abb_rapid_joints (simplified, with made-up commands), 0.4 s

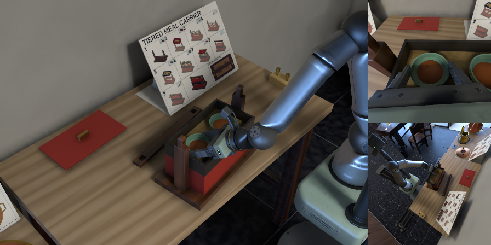R joints -35 14 34 127 84 -46 127, 375 395 925, 79 23 -56, 28 -96 0, 84. Torso joints 384. Base. Camera -251 1079 1849, 53 -52 -67, -69 -72 1
MoveAbsJ [-34.7,13.9,33.9,127.3,84.1,-46.2,126.6], v10, fine, tool0;
g_MoveTo 83.6;
Set_torso [383.8];
Set_base [0.0,0.0,0.0];

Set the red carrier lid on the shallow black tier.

MoveAbsJ [-34.6,12.9,34.1,127.4,85.2,-45.9,125.6], v10, fine, tool0;
g_MoveTo 96.8;
Set_base [0.0,0.2,0.0];
